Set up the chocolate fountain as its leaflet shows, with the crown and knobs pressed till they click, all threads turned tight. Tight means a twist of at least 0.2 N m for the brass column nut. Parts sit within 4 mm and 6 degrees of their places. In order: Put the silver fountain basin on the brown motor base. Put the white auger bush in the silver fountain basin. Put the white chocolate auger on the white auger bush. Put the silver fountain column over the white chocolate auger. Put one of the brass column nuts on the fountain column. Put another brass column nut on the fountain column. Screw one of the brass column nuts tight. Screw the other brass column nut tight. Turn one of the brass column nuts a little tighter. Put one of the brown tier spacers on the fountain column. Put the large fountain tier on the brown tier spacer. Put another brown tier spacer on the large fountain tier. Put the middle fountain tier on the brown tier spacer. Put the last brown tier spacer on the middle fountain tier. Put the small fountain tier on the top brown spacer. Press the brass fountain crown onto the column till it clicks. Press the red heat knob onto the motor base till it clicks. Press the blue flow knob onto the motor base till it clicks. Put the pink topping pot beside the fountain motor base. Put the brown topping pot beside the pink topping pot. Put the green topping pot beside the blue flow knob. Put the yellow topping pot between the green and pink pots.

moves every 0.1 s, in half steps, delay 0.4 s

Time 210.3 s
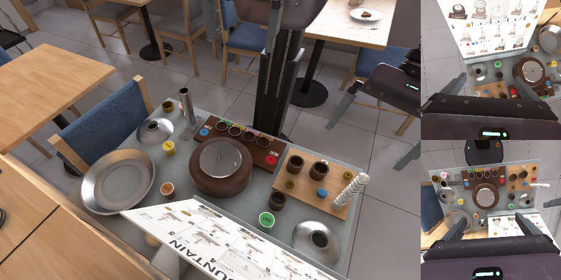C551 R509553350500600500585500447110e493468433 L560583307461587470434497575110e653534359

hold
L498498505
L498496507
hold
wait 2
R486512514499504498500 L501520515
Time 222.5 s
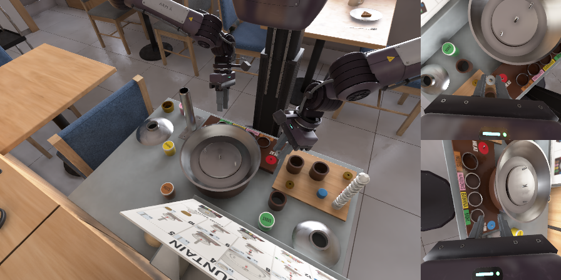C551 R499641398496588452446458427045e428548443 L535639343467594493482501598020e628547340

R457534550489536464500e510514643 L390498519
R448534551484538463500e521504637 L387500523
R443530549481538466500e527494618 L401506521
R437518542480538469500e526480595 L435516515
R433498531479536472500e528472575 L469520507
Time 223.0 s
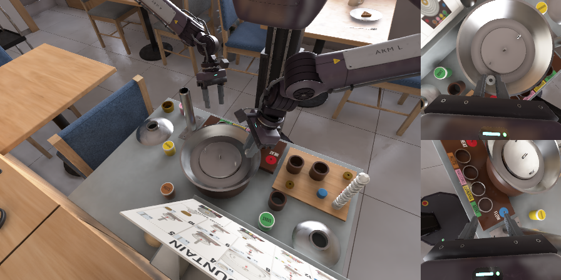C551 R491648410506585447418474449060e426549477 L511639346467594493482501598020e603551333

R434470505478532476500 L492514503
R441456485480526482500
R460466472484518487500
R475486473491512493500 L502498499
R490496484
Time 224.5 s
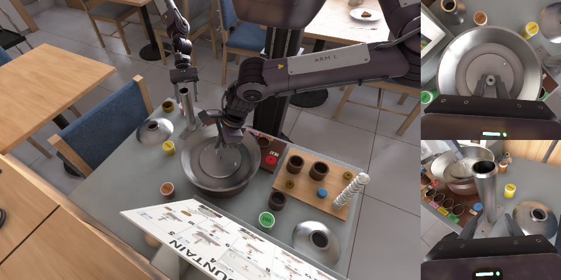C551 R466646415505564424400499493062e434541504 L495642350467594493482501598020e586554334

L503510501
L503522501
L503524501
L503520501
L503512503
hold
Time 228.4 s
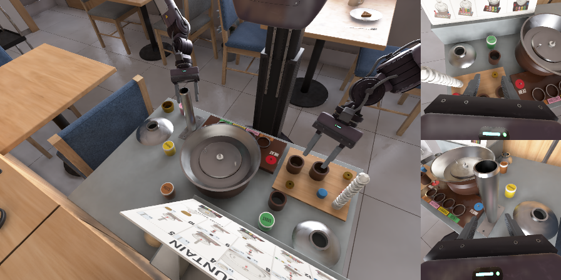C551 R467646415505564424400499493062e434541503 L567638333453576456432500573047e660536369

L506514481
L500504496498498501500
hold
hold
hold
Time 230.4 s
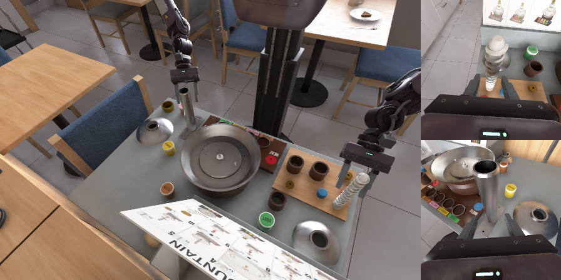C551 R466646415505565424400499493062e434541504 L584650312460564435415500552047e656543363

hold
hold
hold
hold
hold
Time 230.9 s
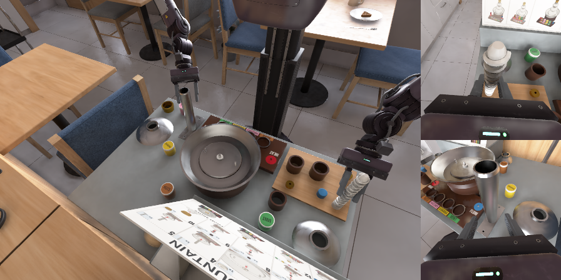C551 R466646415505564424400499493062e434541504 L583650310460564435415501552026e655544362

L501470502
L499440503
L483420506
L464410511500502500500
L435414515500506500500
R501500502499500498500 L410426521500508500500
R500500500 L393440522500510500500
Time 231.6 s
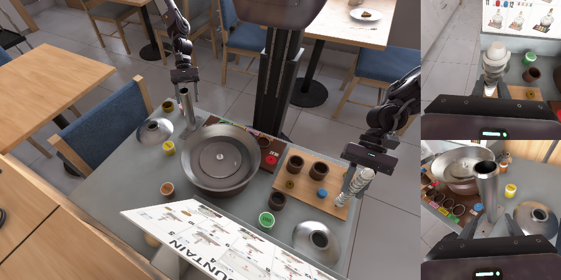C551 R466646415505564424400499493062e434541504 L582642310460564435415501552025e657540366

L388450524500512500500
L385460530501514502500
L384466532501514502500
L383472537500514500500e431532423
L386476542500512500500e417528420
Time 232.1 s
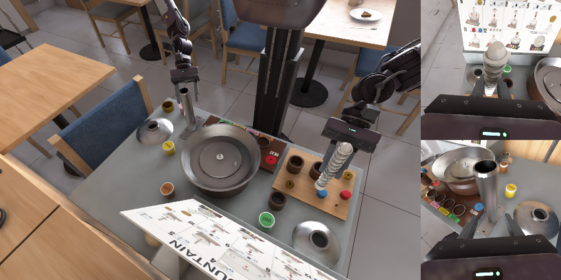C551 R466646415505564424400500493062e434542504 L557621316455565438419501559025e657539365

L389482547498508501500
L395490551500506500500
L398498559
L400504565
L405510567
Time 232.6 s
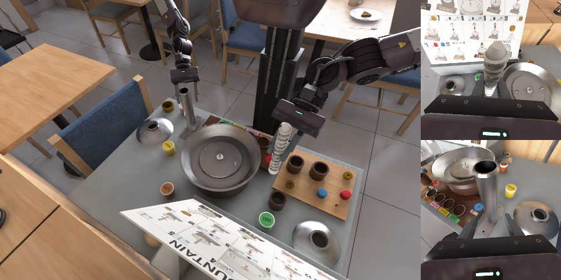C551 R466646415505564424400500493062e434541503 L525614327448564443426501568025e637548346

L413516564
L438522546
R503498501 L467524527
L490514512
hold
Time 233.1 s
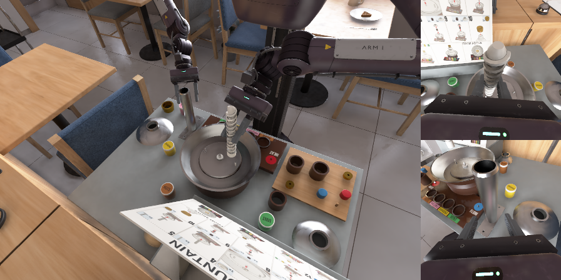C551 R466646415505564424400500493062e434541503 L498616344448565444427501569025e604566338

hold
hold
hold
hold
L504500500
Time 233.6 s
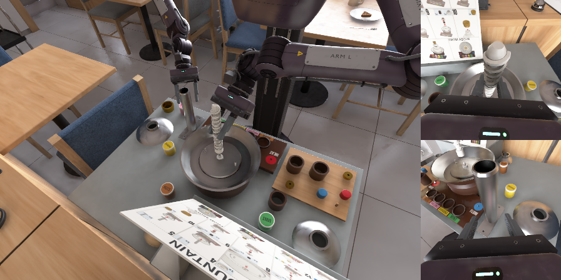C551 R466646415505564424400500493062e434541503 L493620347448565444427500569025e598567338

hold
L504498500
hold
hold
R505504483 L501514502
R506512464500498500500 L501530502
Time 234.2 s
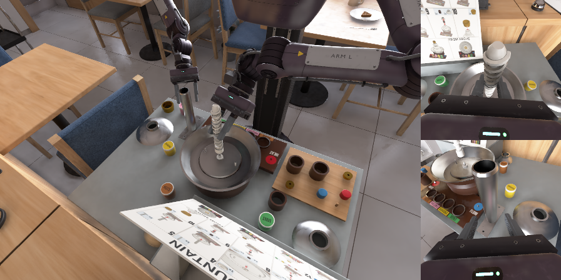C551 R466646415505564423400500493062e434541503 L494620347448565445427500569025e598567338

R508516452e488532466 L500532500
R507518450e490536467 L502528499
R508516459 L503524501
R505510468498500501466 L505522502
R504506482 L505526502
R501504491
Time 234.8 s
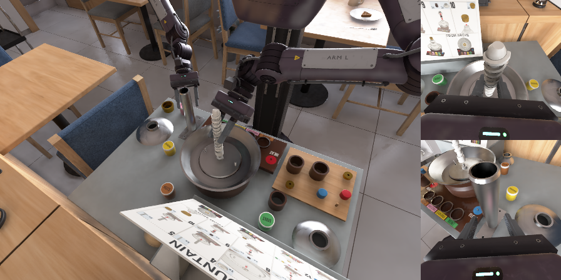C551 R467649407506564424400500492062e431548497 L493626347448565444427500569025e594562336

R500500496
hold
L504526500
hold
hold
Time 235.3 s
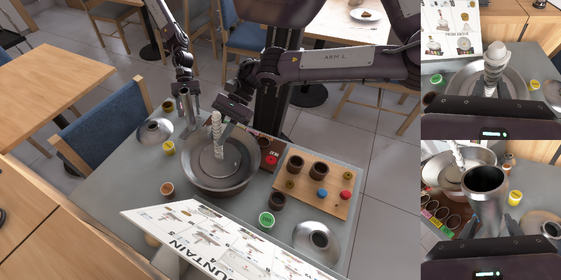C551 R468651401506564423400499492058e430551493 L493626348447563443427501568025e593560335

hold
L506516498
L507508495
L509506497
L511504500
L510504505
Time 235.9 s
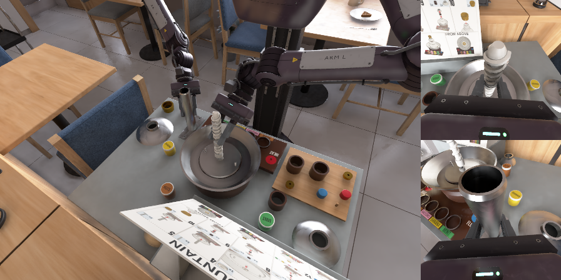C551 R467651401506564423400500492039e430551493 L493626347447563444427500568025e594561335

L505500507
L503500508
L501500508
L498500507500500500500
L496500506
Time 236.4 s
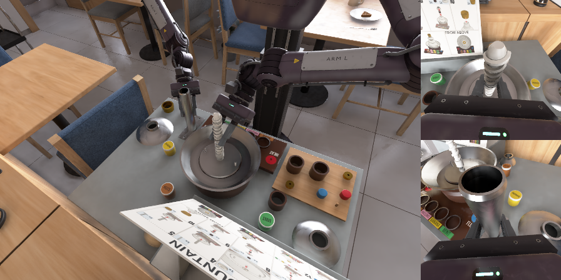C551 R467651401506564423400500492039e430551493 L494627347447564444427500569025e594560335

L496500501
L496498500
L497496497
L499496496
L500496494
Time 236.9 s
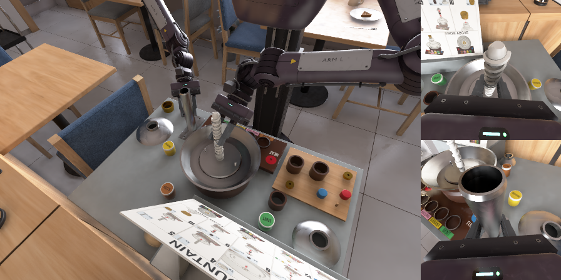C551 R467651401506564423400499492039e430551493 L493627348448564443427502569025e593562336

L502496493
L504496494
L508496497
L508496499
L507496502
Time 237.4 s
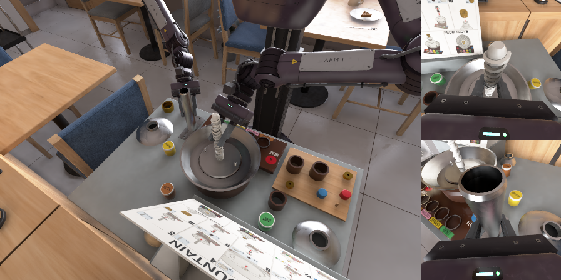C551 R467651401506564423400500492039e430551493 L493627347448565445428501569025e594562336

L506498504
L505498507
L501498504
L498500501
L500510500
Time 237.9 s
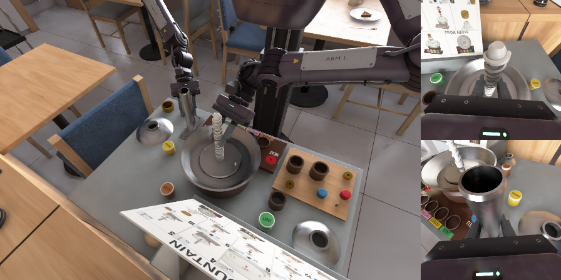C551 R467651401506564423400500492039e430551493 L494627347447564444427500569025e594560335

L501518502
L502512499
hold
hold
hold
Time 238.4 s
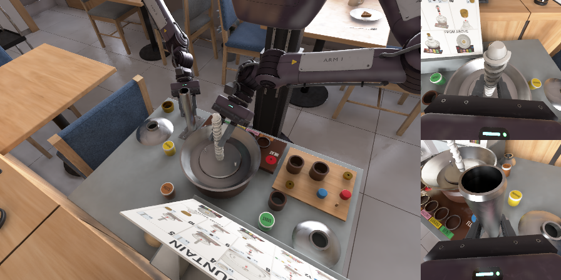C551 R467651401506564423400499492039e430551493 L494629347448564444427501569025e593561335

R504470499501498502500 L503500501500500500513
R503436497501494502500 L503498501
R506408493500484500500
R509388490499472498500
R513376483498458501500
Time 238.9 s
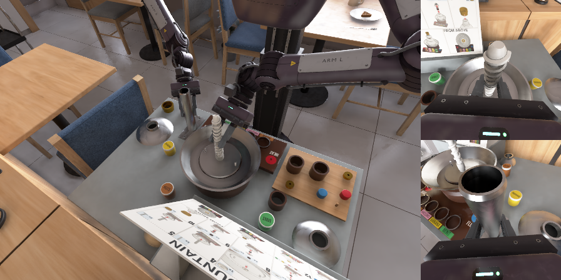C551 R467649401506564423400499492039e431550494 L493629347448564444427501569025e593560335

R516372475498450501500 L506496504
R519372470500444500500 L519494516502498499500
R519376465500440500500 L536490534502494499500
R522378460500438500500 L558486553504488499500
R524380455500436500500 L579482563507478495500
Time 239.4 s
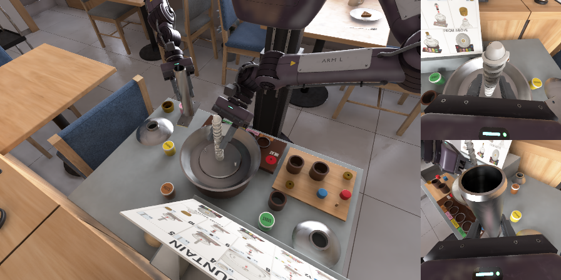C551 R469623397525564427406499467039e436536507 L493629348448564444427501569038e593560335

R527386447498436501500e446512377 L599486560510470492500e582602572
R535390440497436499500 L613496546512466491500e579566565
R546402430499438498500 L615514522512462493500e575528547
R556418420500442500500 L611532495512460493500
R564446414498448501500 L605548468515458494500
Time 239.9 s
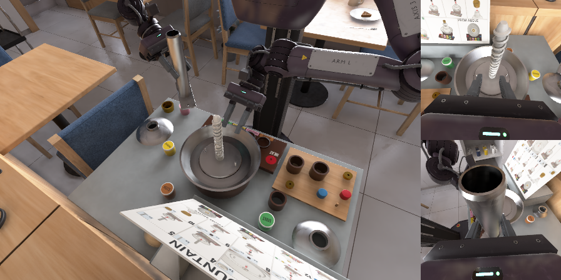C551 R475588386563564457444499417039e429538492 L511626361459569441418500557038e607578346

R569472415499456498500e535452334 L598560449518458496500
R569490421499464498500e551448355 L585568437516458496500
R563500428498472501500e561448377 L569570428515460499500
R548508444498482501500e555462412 L549572420513466500500
R531512463498492501500e538484446 L534570419511474500500
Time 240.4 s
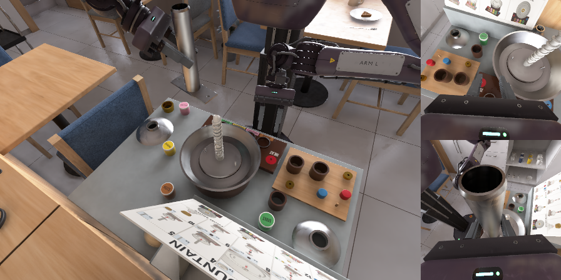C551 R487571366576564491489500401039e425532454 L537634358484579440403500526038e625581354

R513508484e518498474 L521560435506482500500
L510544458502492499500
L501522480500498500500
R500498504 L498506494
hold
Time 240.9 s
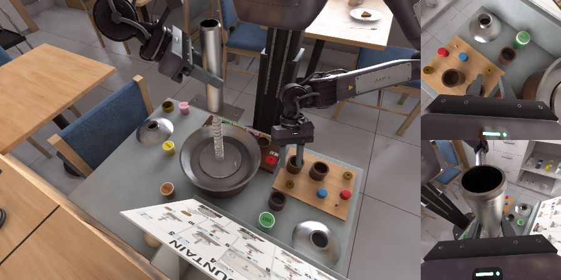C551 R500572350577564506508500400039e437521425 L552653336503586449400500494038e639587373

hold
hold
hold
R498498505
R496496508 L498498505
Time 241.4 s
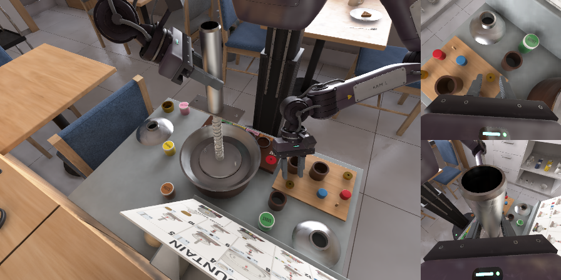C551 R500573350577564505507499400039e437521425 L553658332504586450400501492038e637590376

hold
L499498503
hold
R501498502
R501504502
R501520504
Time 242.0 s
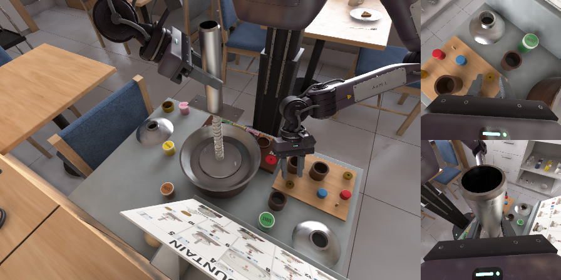C551 R499573350577564505507499400039e437521425 L552658332504586450400500492038e637590376

R500534504
R500536504
R500536504
R500540504
R500550504
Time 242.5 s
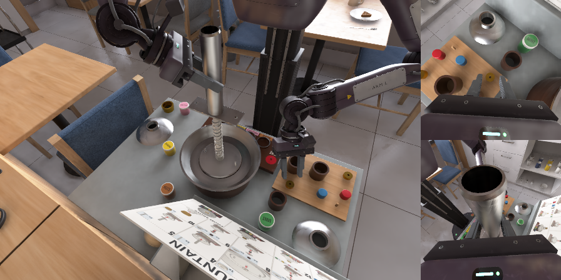C551 R499576350577564505508499400039e437522425 L552658332504586450400500492038e637590376

R501568504
R501582502
R499588503
R499588503
R501586504
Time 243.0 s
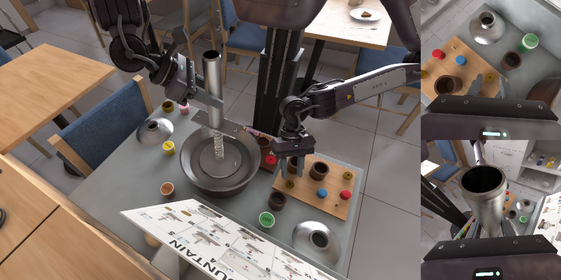C551 R499589350577564505508499400039e437528424 L552658332504586450400500492038e637590376

R501580504
R500562504
R500540504
R499516503
R499502503
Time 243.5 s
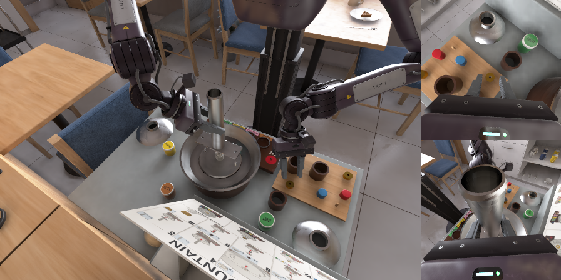C551 R499614350577564505508499400039e439538421 L552658332504586450400500492038e637590376

hold
R501496504
hold
hold
hold
R501496502
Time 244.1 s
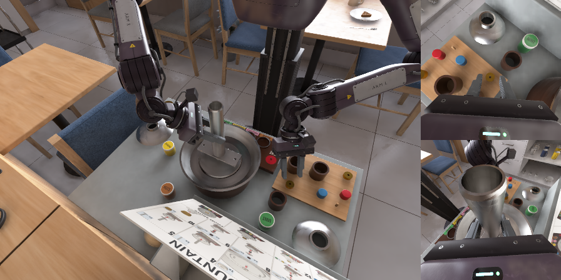C551 R499622350577564505507499400039e440543419 L552658332504586450400500492038e637590376

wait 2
R500508504 L502512499
R500518506500498500500 L503528497501500502500
R500524506 L504536492
R501520502 L501538491
R501510502 L500532496
L499524498500500500475
R500498504 L500514500
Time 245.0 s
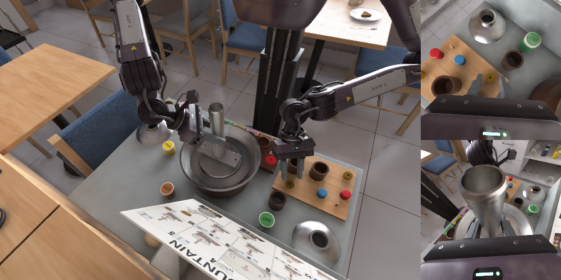C551 R499624350577564506508499400039e441545418 L553662332504587450400500492038e636590374

L501506502
hold
hold
hold
hold
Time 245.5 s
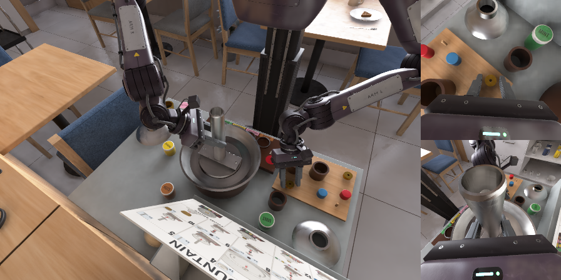C551 R499627350577564506508499400039e442545417 L553669330504587450400500492038e634590373

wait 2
R499502503
R499510503
R501512504
R501510504
R499506503
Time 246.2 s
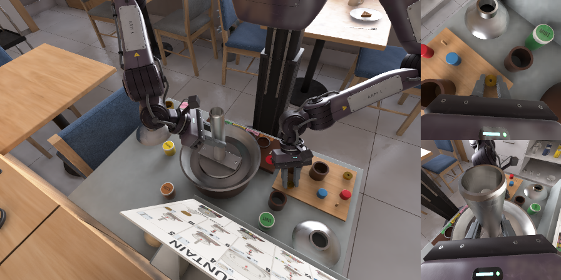C551 R499627350577564506508499400039e442546417 L553669330504587450400500492025e634590373

hold
hold
R500498504498500501513 L499472503
L497440503
L493412511
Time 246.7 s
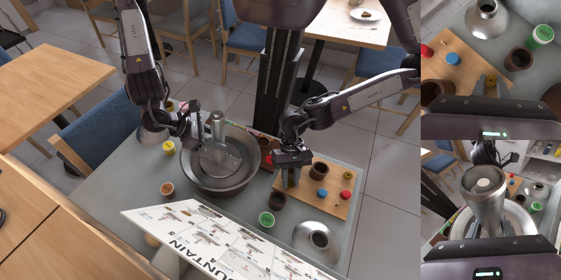C551 R499630350577564506508500400039e443547417 L553669330504587450400500492025e634590373

R501496502 L487394522
L475388537e486524533
R497498503 L464398552e474522510
R475498503500504500500 L450422567499504498500e463520486
R449496502501510502500e483488517 L437448579497510499500e452520475
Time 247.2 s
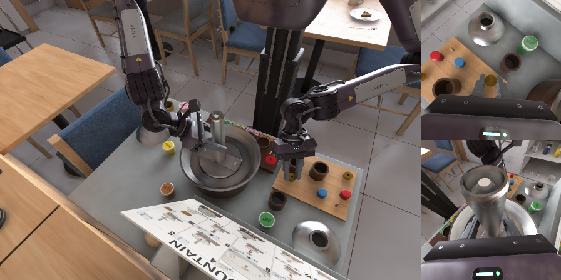C551 R499630350577564506508499400052e443547417 L552655331503587450400500492025e636591377

R429494516500520504500e459480545 L429474590500516500500e445520471
R420492538500530506500 L423492599500520500500e435520473
R420492566501538508500 L420504600500522500500e426522478
R427496586502546510500 L418512596500524500500e418524486
R440500599502552512500 L412514584502524499500e411526495
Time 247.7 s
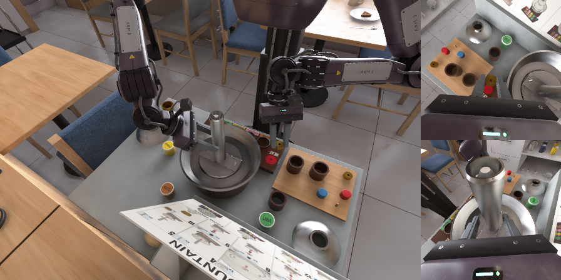C551 R492629350576565502503499400052e441545419 L539634348501586449400500497025e630596378

R451500603505556513500 L403510568503524501500e405522503
R458502605507556512500 L402504534503520501500
R460504606506556511500 L406500499501518502500
R459504609508554510500 L412494458501516502500
R457502608509550507500 L419490430501512502500
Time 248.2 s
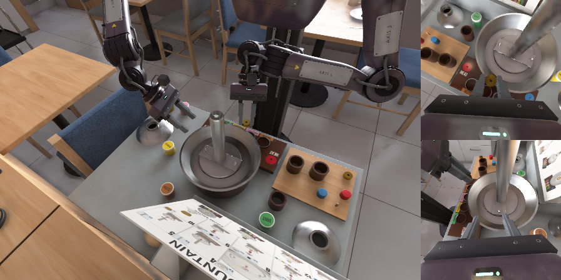C551 R473629372564572473462499408052e425543454 L516636373491586450402501519025e609602373

R456502599508542505500 L428498420501508502500
R453500588507534506500 L438510425
R453498564506524504500 L461526446
R457496539503516501500 L483536470
R475496518 L497526486
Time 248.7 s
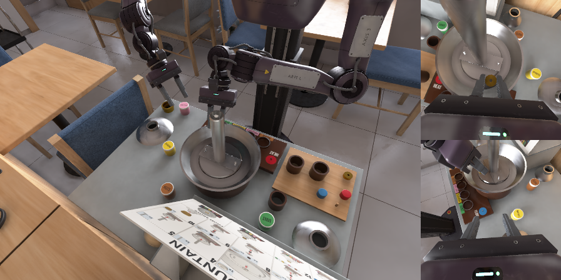C551 R460630404535580451419500441052e434538504 L489635364484587453406500533025e585603375

R493496505501502502500
R502498499
hold
hold
hold
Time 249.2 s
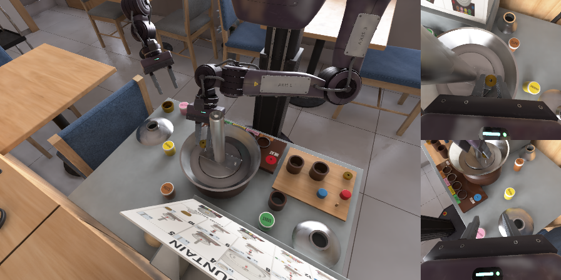C551 R451629414527582449412500452052e441534514 L483641356483587453406500534025e581601372

hold
R504500499 L504500500
hold
L504498500
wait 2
L503510501
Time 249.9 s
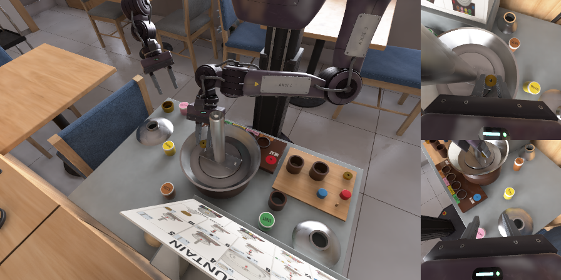C551 R451629413527582449412499452052e441535514 L483641356483587453406500534025e581601371

L503520501
L502522499
L502520499
L503512501
hold
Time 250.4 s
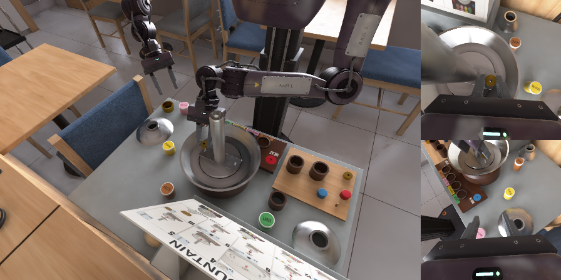C551 R451629413527582449412499452052e441535514 L483643356483587453406500534025e581601371

hold
R506498475 L503502501500500500513
R509498443500500500486 L503506501
R514504412502496499500
R521510396502490499500
